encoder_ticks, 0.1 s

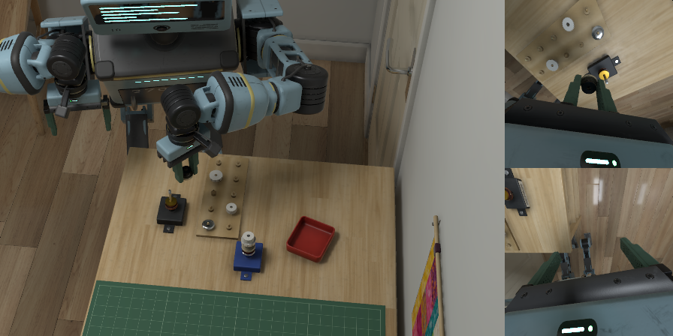R joints 160 49 -83 118 -53 106 -104, 379 -208 175, 0 0 -100, 0 -100 0, 110. L joints 145 13 -82 86 -72 103 -73, 501 18 125, 0 0 -100, 53 -85 0, 29. Torso joints 255. Base. Camera 1732 -6 1560, -65 9 -76, 13 99 1
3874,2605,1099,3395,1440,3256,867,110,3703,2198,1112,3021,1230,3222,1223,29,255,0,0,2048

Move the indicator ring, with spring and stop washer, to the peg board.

3872,2606,1098,3397,1438,3255,867,110,3692,2282,1115,3123,1239,3218,1241,0,257,0,0,2048
